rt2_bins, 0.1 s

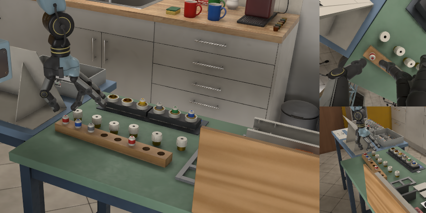R 604 142 96, 3 -3 -100, 64 -77 4, 34, tips 0 -30 176, 30 125 157, 0 28 178, -30 124 157. Camera -410 -792 742, 79 45 -43, 51 -86 5

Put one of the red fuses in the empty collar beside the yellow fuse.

0 127 128 123 128 128 128 198 128 128 128 128 128 128 128 128 128 128 128 128
